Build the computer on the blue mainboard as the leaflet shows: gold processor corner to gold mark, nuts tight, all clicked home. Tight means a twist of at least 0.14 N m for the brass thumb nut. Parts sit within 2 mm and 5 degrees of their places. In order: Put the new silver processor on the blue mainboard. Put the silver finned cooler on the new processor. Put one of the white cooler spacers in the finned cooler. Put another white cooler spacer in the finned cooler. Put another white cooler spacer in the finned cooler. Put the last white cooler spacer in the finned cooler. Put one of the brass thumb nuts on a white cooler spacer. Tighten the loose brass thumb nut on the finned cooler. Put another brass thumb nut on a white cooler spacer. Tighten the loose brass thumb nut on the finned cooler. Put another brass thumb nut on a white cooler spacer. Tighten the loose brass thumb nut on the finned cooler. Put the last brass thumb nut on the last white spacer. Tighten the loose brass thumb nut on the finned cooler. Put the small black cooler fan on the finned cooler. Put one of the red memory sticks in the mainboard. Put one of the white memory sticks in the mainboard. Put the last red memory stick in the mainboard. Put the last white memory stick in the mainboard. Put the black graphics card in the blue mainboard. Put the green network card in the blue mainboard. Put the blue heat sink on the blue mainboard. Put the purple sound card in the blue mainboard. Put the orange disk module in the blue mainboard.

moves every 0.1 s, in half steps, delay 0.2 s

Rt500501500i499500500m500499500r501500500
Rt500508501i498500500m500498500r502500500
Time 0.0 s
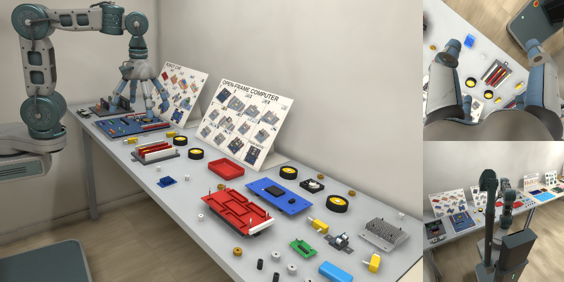C523 R441580503500600500451500587160t500407658i593500658m500593658r407500658e370516490

Ri480500506m500480506r520500506
Rt500509501i480500506m500480506r520500506
Rt500510500i480500505m500480505r520500505
Rt500511499i482500503m500480503r518500503
Rt500511499i486500501m500480502r514500501
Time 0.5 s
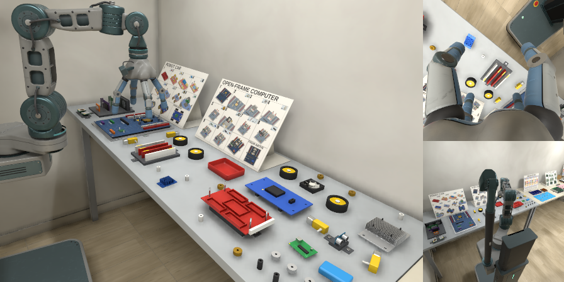C523 R441580503500600500451500587142t500416659i577500663m500577663r423500663e370516490

Rt500509499i488500501m500480501r512500501
Ri491500500m500480500r509500500
Ri492500499m500480499r508500499
Ri493500499m500480498r507500499
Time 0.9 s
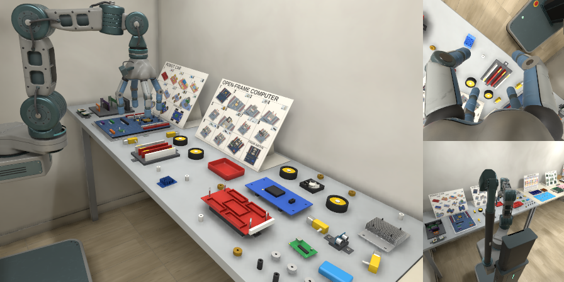C523 R441580503500600500451500587111t500428658i562500664m500558665r438500664e370516490

Rt500501500i494500499m500480497r506500499
Ri494500498m500481495r506500498
Ri494500498m500481494r506500498
R500494500i494500498m500481493r506500498
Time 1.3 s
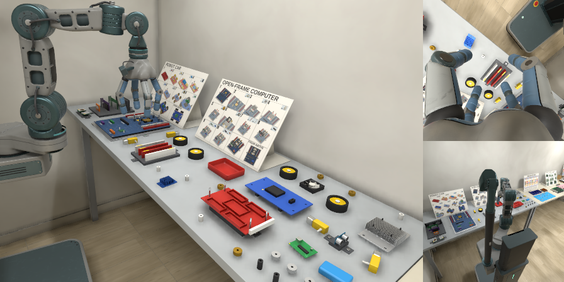C523 R441580503500600500451500587082t500431658i553500663m500533663r447500663e370516490

R500480500i494500498m500482492r506500498e500482500
R500464500i494500498m500483491r506500498e500464500
R500452500i494500497m500483490r506500497e500456500
R500450500i494500497m500484489r506500497e500458500
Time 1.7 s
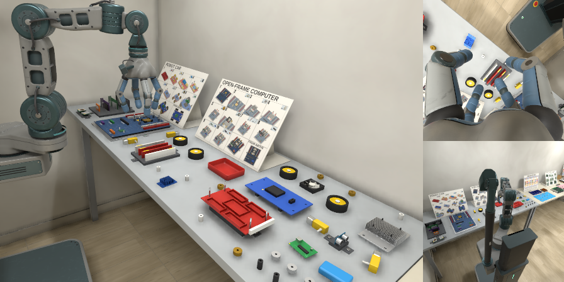C523 R441578503500600500451500587063t500432658i547500661m500514656r453500661e370515490

R500454500m500485489e500458500
R500466500m500486488e500458500
R500480500m500486487e500466500
Rm500488487
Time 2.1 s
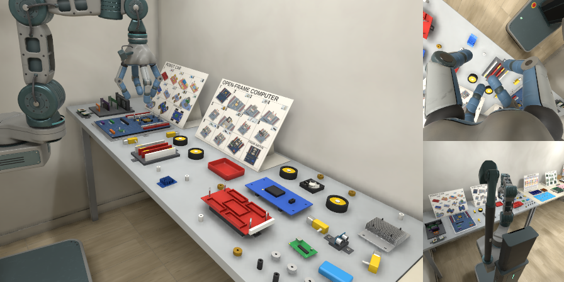C523 R440566503500600500451500587042t500432658i540500658m500493643r460500658e370503490

R500500500m500491489
Rm500494491
Rm500497493
Rm500498493
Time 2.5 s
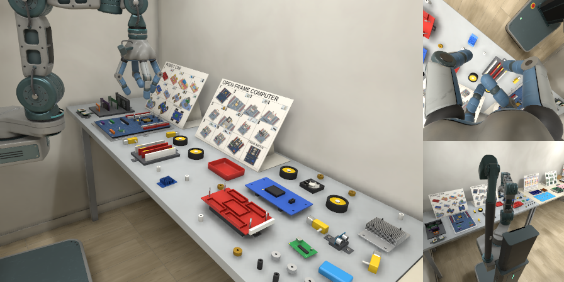C523 R441565503500600500451500587029t500432658i539500658m500479629r461500658e370501490

R500500502m500499494
R502502512m500499494
R504504528500498500500m500499494
R509506547m500499494
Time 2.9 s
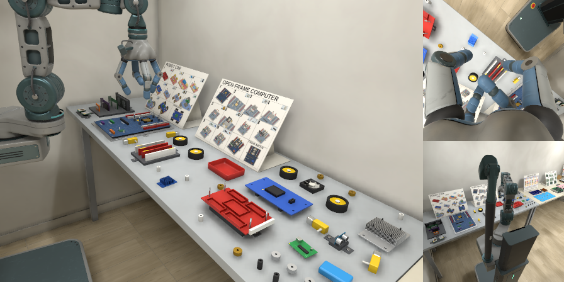C523 R441565503500600500451500587026t500432658i539500658m500477621r461500658e370501490

R510510565500496500500m500499494e517502534
R509512586500494500500m500499494e519502546
R506516604500494500500m500500494e522502553
R502518619500494500500m500500494e522502561
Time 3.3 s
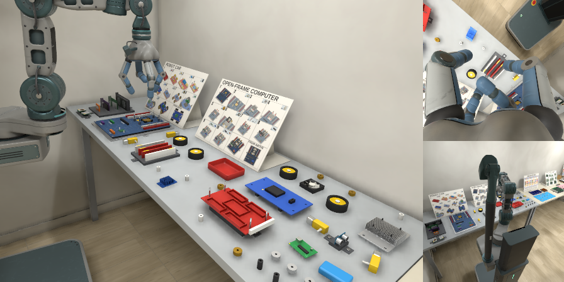C523 R442567515500600500449500586025t500432658i539500658m500476614r461500658e374502497

R494522634500494500500m500500494e519502570
R483524650500492498500m500500494e514504579
R468526663500490498500m500501494e507506588
R451528669502490500500m500501494e498506595
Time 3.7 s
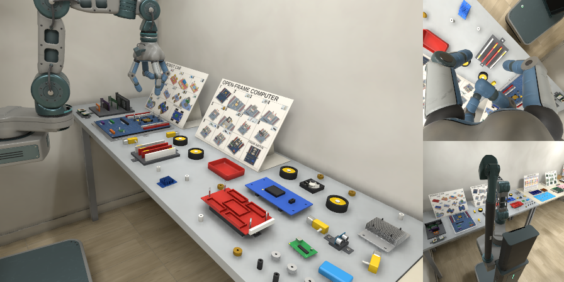C523 R442571542499600499445500583025t500432658i539500658m500475607r461500658e378502512

R434532674502490500500m500501494e489506601
R417534674502490500500e479508602
R401534671502490500500e467510604
R383536663502490500500e457510602
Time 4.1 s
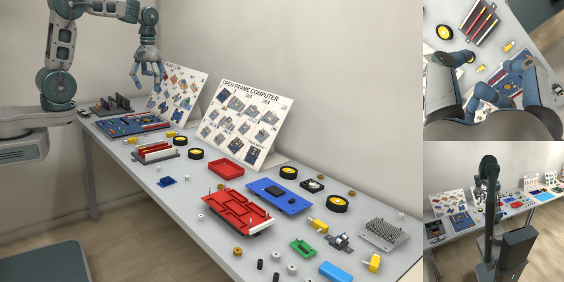C523 R433577574500600499439500579026t500432658i539500658m500476601r461500658e378504529

R368536654502490498500e446512597
R358536641502490498500e437512593
R349536626502490500500e430512586
R345536609500490500500e425512576
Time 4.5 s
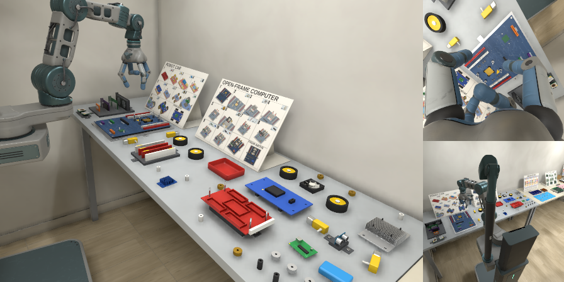C523 R409585610500600499434500575026t500432658i539500658m500477599r461500658e369506551

R346534590502490500500e423512564
R352532575502492500500e421512555
R359530560502492502500e424512546
R371526546502492502500e430510535
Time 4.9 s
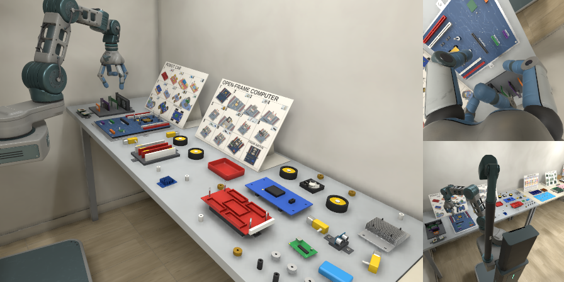C523 R372593636500600500428501569026t500432658i539500658m500477599r461500658e349510571

R386522534500494500500e437510528
R404518523500496500500e446508520
R423516516e457506513
R447512510502498500500
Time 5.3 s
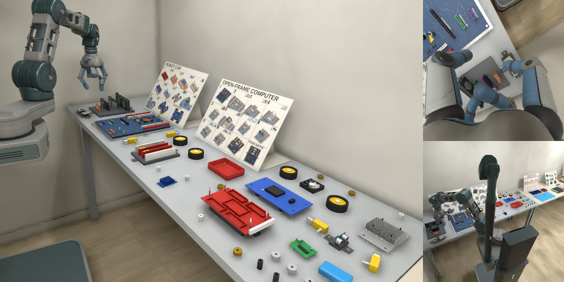C523 R345599646500600499425501566026t500432658i539500658m500477599r461500658e335512578

R468506505
R488502500500498500500
hold
R500500500
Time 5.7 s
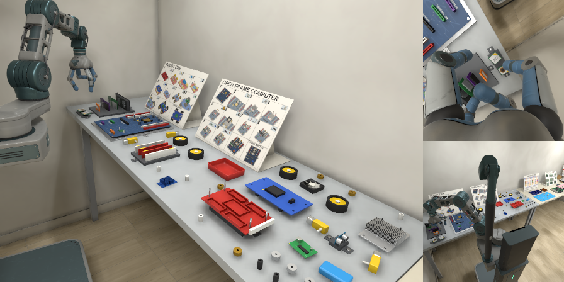C523 R335601648501600500424500565026t500432658i539500658m500477599r461500658e331513579

hold
Rt500506500
Rt500527500
Rt500514505
Rt500518503
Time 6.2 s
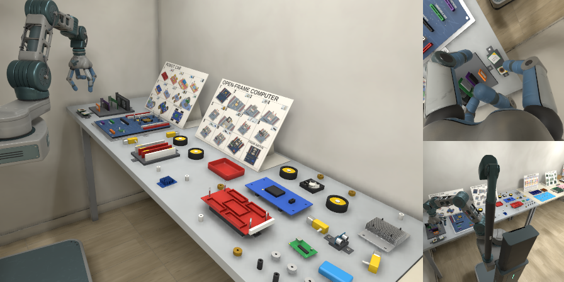C523 R335601648500600500424500565025t500433658i539500658m500477599r461500658e331513579

Rt500526496
Rt500533491
Rt500532488
Rt500527488
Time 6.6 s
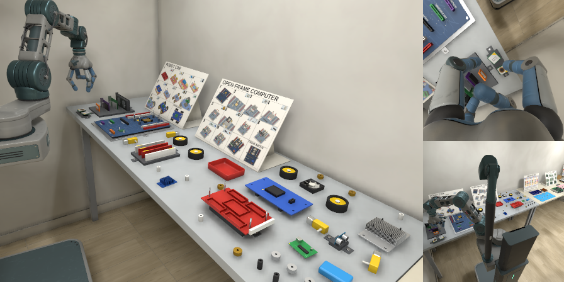C523 R335601648500600500424500565000t500465659i539500658m500477599r461500658e331513579

Rt500523488
Rt500520489
Rt500519488
Rt500517487
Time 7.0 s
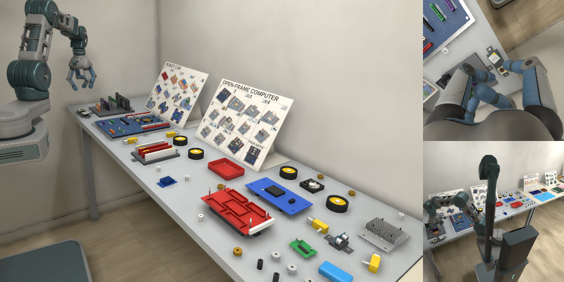C523 R335601648500600500424500565000t500499644i539500658m500477599r461500658e331513579

Rt500517486
R500500498t500516486
R505500491500502500500t500514487
R509502480500506500500t500511489
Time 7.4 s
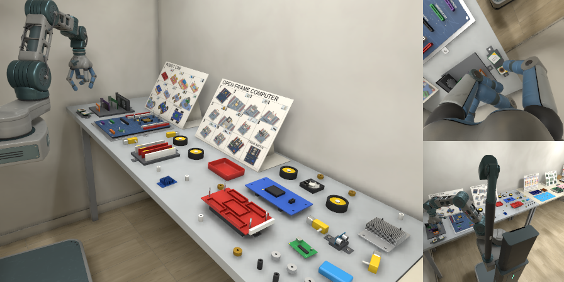C523 R335601648500600500424500565000t500515634i539500658m500478598r461500658e331513579

R520504460500510502500
R529504441500516502500m500495501
R543506421500522500500
R553508407500528500500
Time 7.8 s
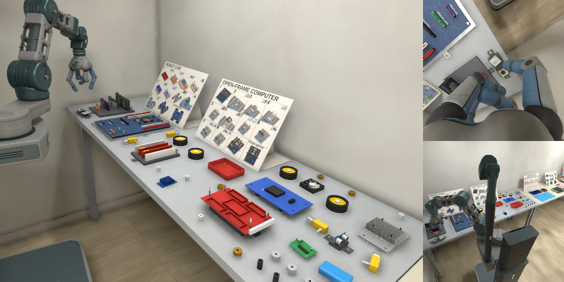C523 R338602642500600500427500569000t500520629i539500658m500481597r461500658e333509573

R558510400500530500500
R563510397498530500500e510480430
R564510399498530500500
R564510401498528500500
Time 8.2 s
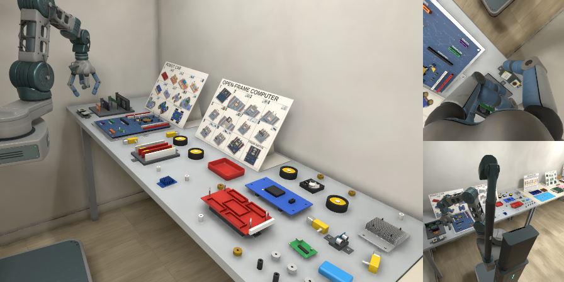C523 R349604621500600501443499582000t500520629i539500658m500481597r461500658e336503557

R568510401498528500500
R570510402498530500500
R568510403498530498500
R568508403498530498500
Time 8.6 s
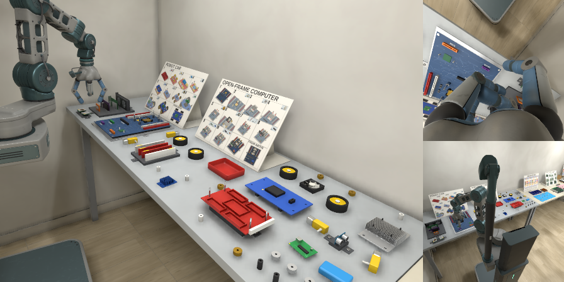C523 R361606602500600501460499591000t500520629i539500658m500481597r461500658e338502546

R563508409498528500500
R556508419498524500500e497502480
R553510421498524500500e481500507
R555510413498526500500e481500523
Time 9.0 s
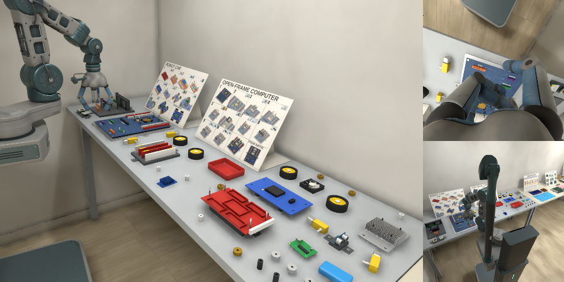C523 R377608580500600501483499599000t500520629i539500658m500481597r461500658e338502534

R562510404498528500500e496498527
R564510399498530498500e514498524
R561510398498530498500e527498520
R557510396498530498500e541500516
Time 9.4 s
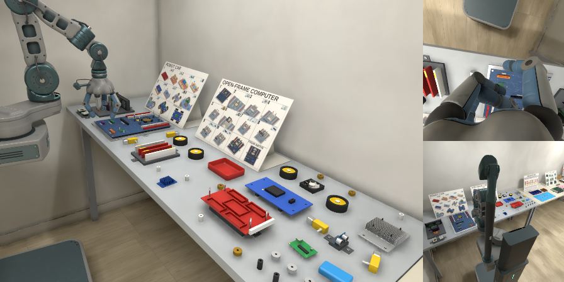C523 R390611560499600501503499600000t500520629i539500658m500481597r461500658e337502539

R555510395498530498500e550502507
R552510391498530498500e555504492
R548510390498530500500e559506479
R544510388498530500500
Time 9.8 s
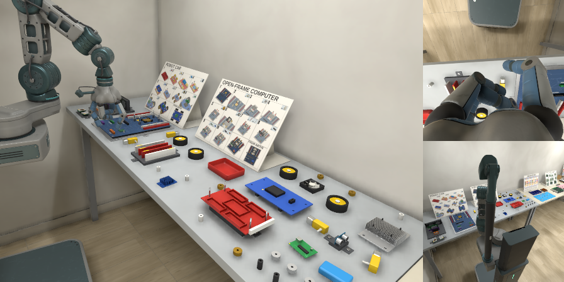C523 R400612540499600501522499597000t500520629i539500658m500481597r461500658e345501540

R537510387498530498500
R531510384498530498500
R527510383498530500500
R520510382500528500500
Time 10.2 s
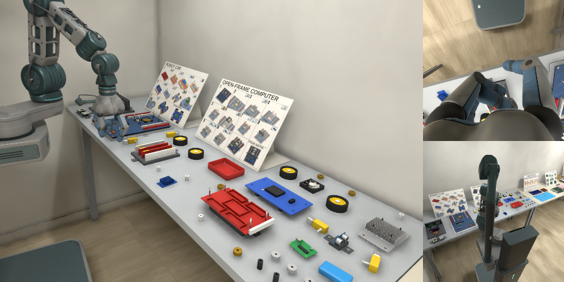C523 R410615513500600501546500589000t500520629i539500658m500481597r461500658e361503531

R512510383500528500500
R505510388498528498500
R501508399498524498500
R498506419498518500500
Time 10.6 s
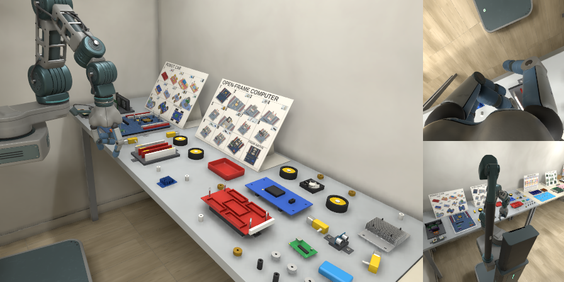C523 R413617491499600501562500579000t500520629i539500658m500481597r461500658e369504522

R497504442498514500500
R499504464
R499500480500504500500
R499500492500502500500
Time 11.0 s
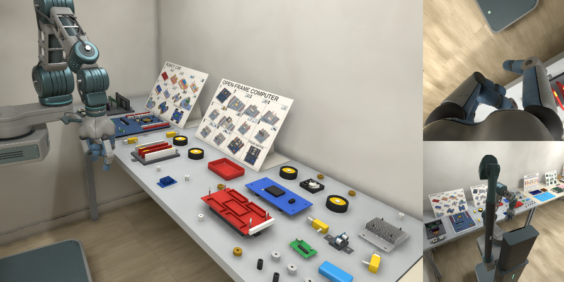C523 R413619472499600500573500568000t500520629i539500658m500481597r461500658e375506510

hold
hold
hold
hold
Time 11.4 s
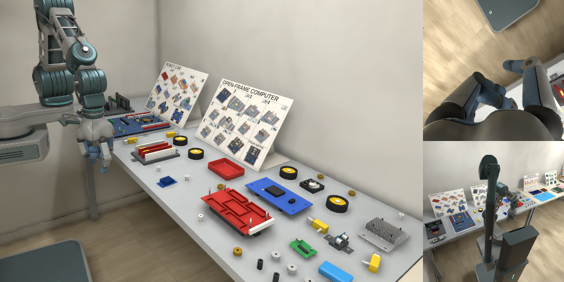C523 R413619470499600500574500567000t500521629i539500658m500481597r461500658e376507510

B501500504
B503500510
B504500518
B505500524
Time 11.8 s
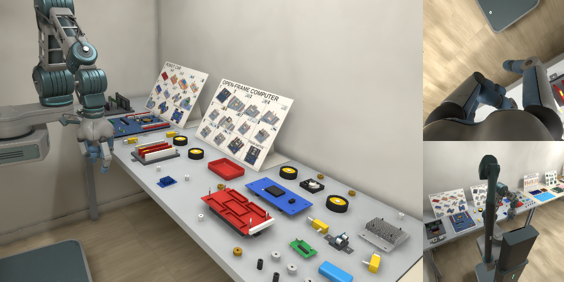C523 R414619472499600500573500568000t500521629i539500658m500481597r461500658e376506511

R500500502 B507500530
B509500536
B510500541
B512500546
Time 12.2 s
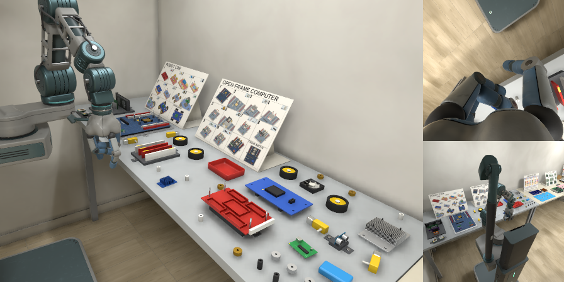C523 R418619482499600500567500574000t500521629i539500658m500481597r461500658e377506518

B513501552
B514501557
B515501561
B516501564
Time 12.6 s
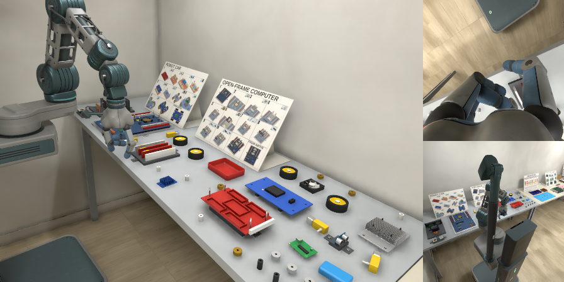C523 R423619502499600500554500584000t500521629i539500658m500481597r461500658e377507531

R500500502 B517501569
B518501572
B519501575
B519502578
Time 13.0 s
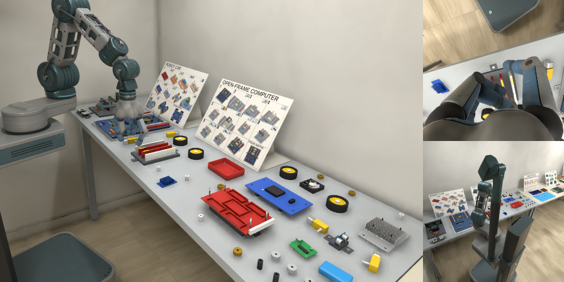C523 R425619529499600500535500594000t500521629i539500658m500481597r461500658e374506548

B520502581
B520502581
B520502581
B521502583
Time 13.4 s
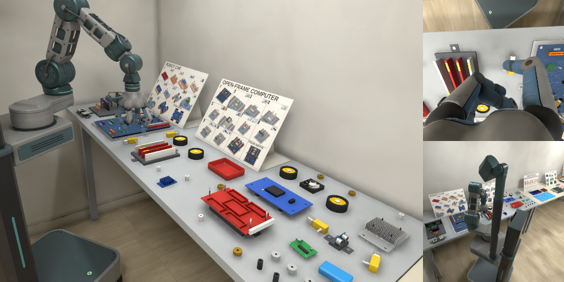C523 R421619557499600500514500599000t500521629i539500658m500481597r461500658e368506562

B521502583
B520502582
B520502581
B520502579
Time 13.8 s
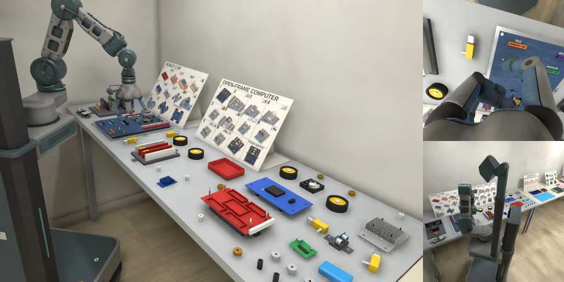C523 R408619588499600500488500599000t500521629i539500658m500481596r461500658e356506579

B520502577
B519502575
B518502573
B517502570
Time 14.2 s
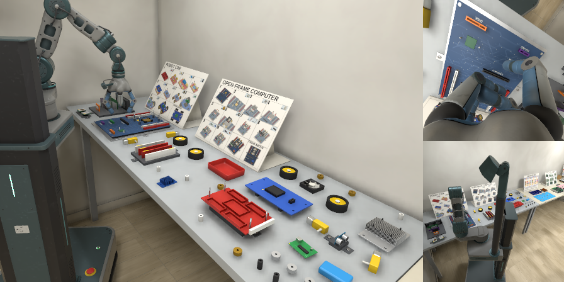C523 R387619617500600499462500592000t500521629i539500658m500481596r461500658e337506595

B516502566
B515502562
B515501557
B514501553
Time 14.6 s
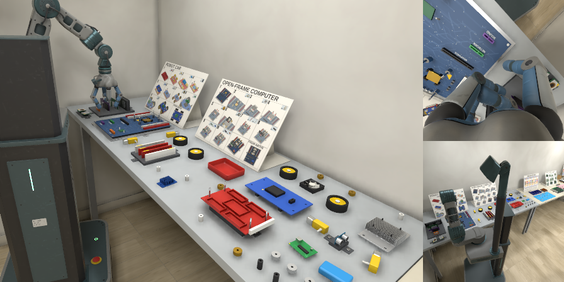C523 R366619633500600499443500582000t500521629i539500658m500481596r461500658e322506602

B512501549
B510501544
B509501538
R502500500 B508501533
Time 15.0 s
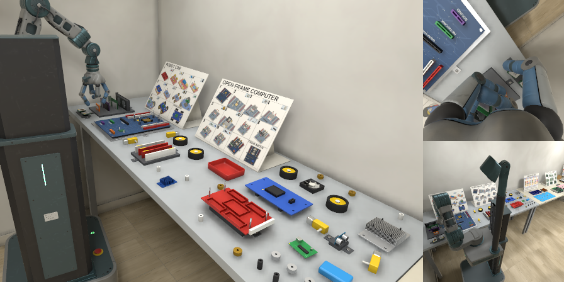C523 R348619643500600499431500573000t500521629i539500658m500481596r461500658e310506605

B506501527
B504501520
B503501514
R502500500 B502501508
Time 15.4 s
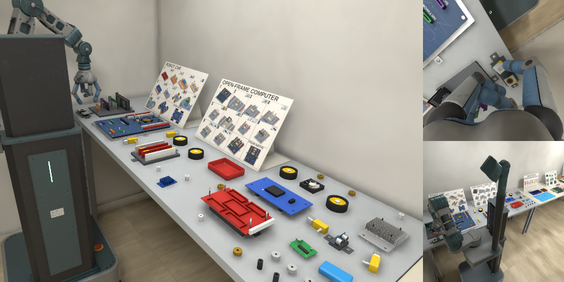C523 R338619647500600499425500567000t500521629i539500658m500481596r461500658e303506605

hold
hold
hold
hold
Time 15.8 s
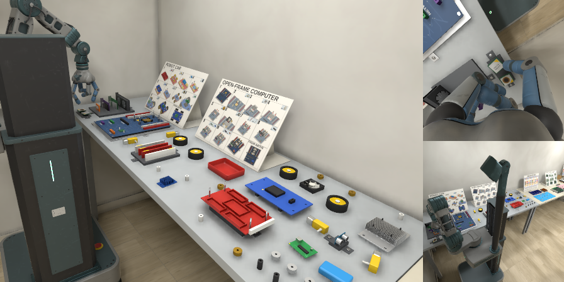C523 R337619647500600499425500566000t500521629i539500658m500481596r461500658e302507606

R496506501 B500500500
R492512501500498500500
R490516502502498500500
R490518502502498500500
R494516501
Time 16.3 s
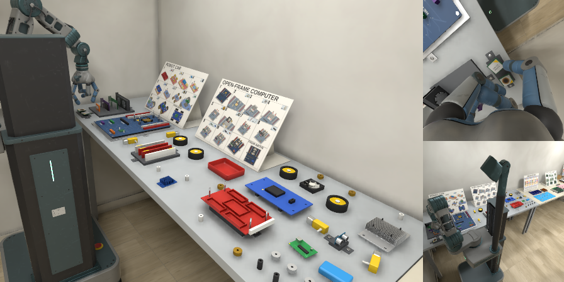C523 R336621647500600499424500565000t500521629i539500658m500481596r461500658e302507606

R496512501
hold
hold
hold
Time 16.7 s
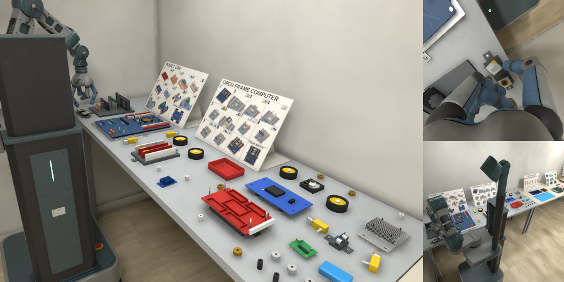C523 R335624648500600500424500565000t500521629i539500658m500481596r461500658e303508607

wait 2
R500512500t500507492m500497499
R500526500
R500542500
R498550500t500507493m500497499
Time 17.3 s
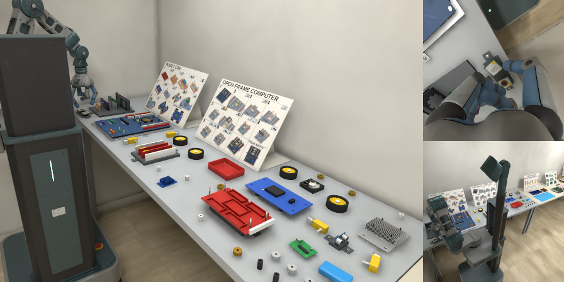C523 R335625648500600500424500565000t500521629i539500658m500481596r461500658e304508609

R498540500t500507493
R500524500
R500510500
Rm500497499
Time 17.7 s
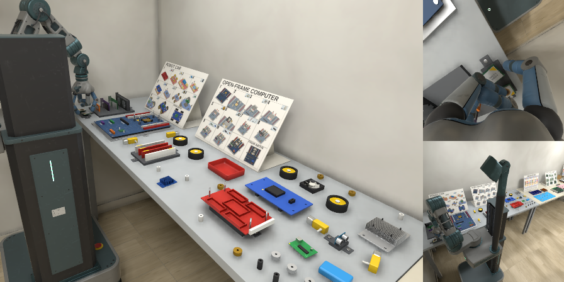C523 R334634648500600500424500565000t500522627i539500658m500482595r461500658e308512614

hold
hold
Ri496500501r504500501
hold
hold
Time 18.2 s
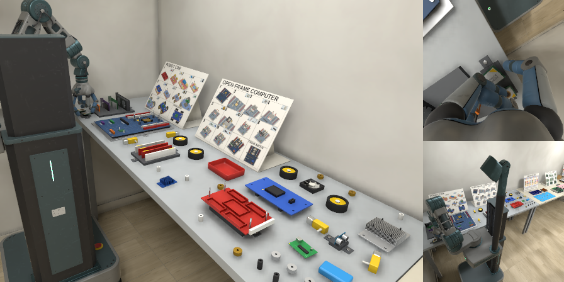C523 R334635648500600500424500565000t500523627i539500658m500483595r461500658e308512614

Ri496500501r504500501
Ri496500501m500497499r504500501
hold
Ri496500501r504500501
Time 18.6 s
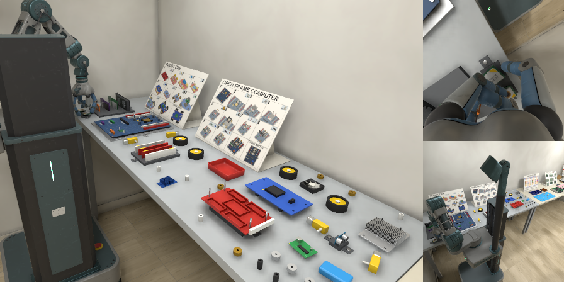C523 R334635648500600500424500565000t500523627i534500659m500483595r466500659e308512614

Ri496500501r504500501
Ri496500501r504500501
Ri496500500r504500500
Ri496500500r504500500
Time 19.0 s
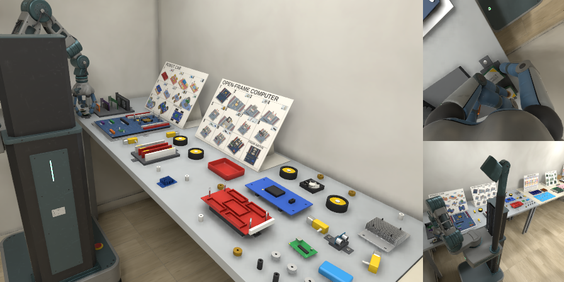C523 R334635648500600500424500565000t500524626i530500660m500483594r470500660e308512614

Ri496500500r504500500
hold
R500490500i496500500r504500500
R502476500i496500500r504500500
R502456500i496500500r504500500
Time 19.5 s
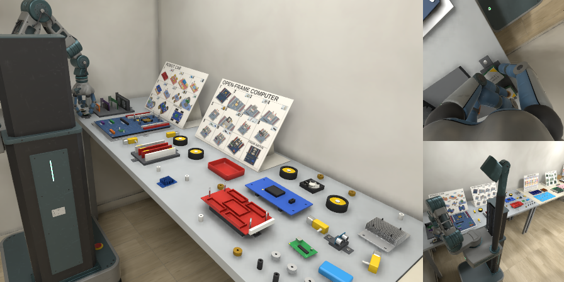C523 R334635648500600500424500565000t500524626i528500661m500483594r472500661e308512614

R506440499500504500500
R520446501500512500500i495500499r505500499
R541462504500522500500
R564482506498534500500
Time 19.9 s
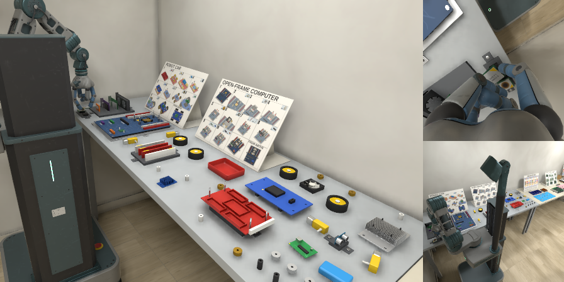C523 R336623648500600501426500568000t500524626i528500662m500483594r472500662e304507608

R580494504498546502500
R591500500500552502500
R597502497500554500500
R596502495500556498500
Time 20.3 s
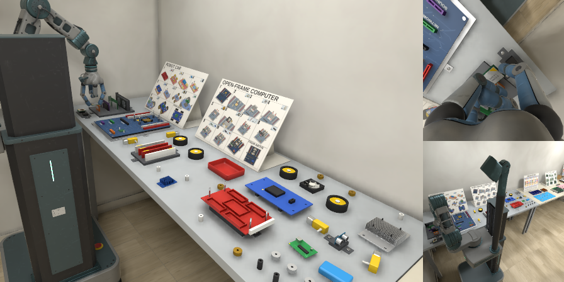C523 R350621648499600500447500585000t500524626i528500662m500483594r472500662e309508610

R596500491500556498500
R597500487500556500500
R597500483502556500500
R594502480502556500500
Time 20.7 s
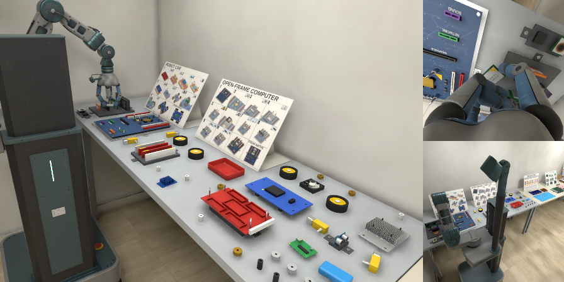C523 R371621647500600500486500599000t500524626i528500662m500483594r472500662e322511614

R591500474500556500500
R593500472500556498500
R592500468500556498500
R590502464500556498500
